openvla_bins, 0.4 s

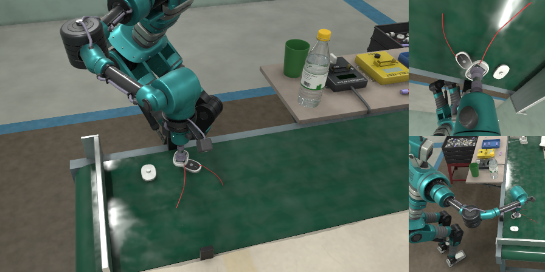R -52 48 832, -2 75 66, -67 48 -57, 0. Camera 632, 1 -76 -65

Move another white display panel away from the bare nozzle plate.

191 114 149 128 128 128 0
